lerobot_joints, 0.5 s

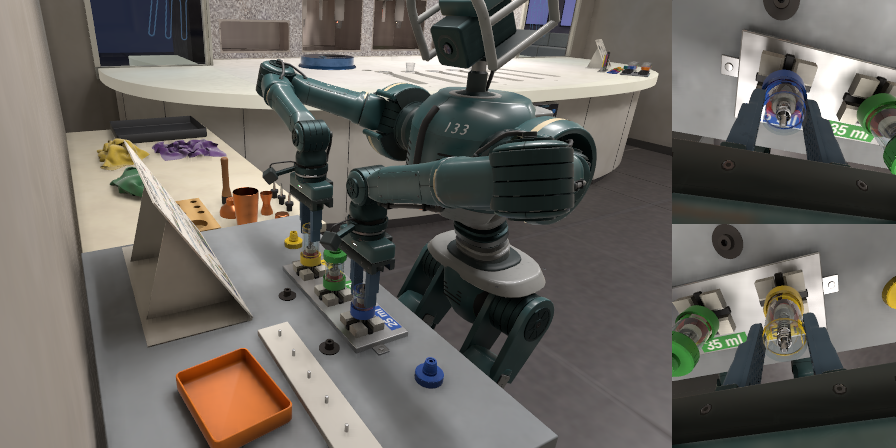R joints 109 38 -107 127 -81 77 -95, 335 -114 111, 0 -1 -100, 2 -100 1, 36. L joints 108 34 -113 127 -85 72 89, 333 106 79, 0 0 -100, 1 -100 0, 36. Torso joints 391. Base. Camera 741 735 548, -44 -80 -41, -88 47 3
{"right_j1.pos": 109.3, "right_j2.pos": 37.6, "right_j3.pos": -107.5, "right_j4.pos": 126.8, "right_j5.pos": -80.7, "right_j6.pos": 77.1, "right_j7.pos": -95.3, "right_grip.pos": 33, "left_j1.pos": 108.2, "left_j2.pos": 34.4, "left_j3.pos": -112.9, "left_j4.pos": 126.5, "left_j5.pos": -84.9, "left_j6.pos": 71.5, "left_j7.pos": 89.0, "left_grip.pos": 33, "t1.pos": 390.9, "forward.pos": 0.0, "left.pos": 0.0, "turn_left.pos": 0.0}

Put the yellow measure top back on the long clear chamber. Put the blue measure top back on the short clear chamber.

{"right_j1.pos": 109.5, "right_j2.pos": 37.7, "right_j3.pos": -107.3, "right_j4.pos": 126.8, "right_j5.pos": -80.4, "right_j6.pos": 77.3, "right_j7.pos": -95.4, "right_grip.pos": 45, "left_j1.pos": 108.4, "left_j2.pos": 34.5, "left_j3.pos": -112.7, "left_j4.pos": 126.6, "left_j5.pos": -84.6, "left_j6.pos": 71.7, "left_j7.pos": 88.5, "left_grip.pos": 45, "t1.pos": 390.9, "forward.pos": 0.1, "left.pos": -0.1, "turn_left.pos": 0.0}
